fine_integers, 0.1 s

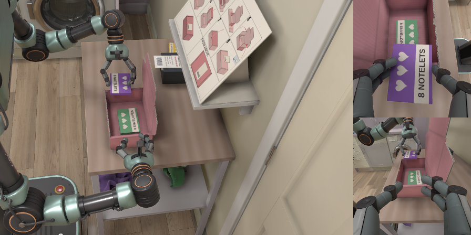R 460 -152 960, -1 95 -31, 100 1 0, 33, tips 0 -26 146, 12 24 147, -12 24 147. L 451 175 902, 2 -54 -84, -99 7 -7, 67, tips 0 44 146, 12 -35 146, -12 -46 147. Base. Camera 344 -886 1967, 21 61 -76, 97 -20 10
45982,-15250,96046,-14326,-14380,-10390,3263,0,-2570,14583,1151,2414,14702,-1152,2392,14710,45073,17489,90216,18268,-20041,6118,6746,0,4378,14551,1151,-3510,14600,-1152,-4644,14664,0,0,0

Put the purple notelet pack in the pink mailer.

45947,-15279,96046,-14318,-14388,-10405,3206,0,-2544,14577,1152,2422,14697,-1152,2405,14706,45627,11002,89661,17960,-20256,6022,5265,0,3645,14529,1151,-3598,14600,-1152,-3294,14564,3,5,-3
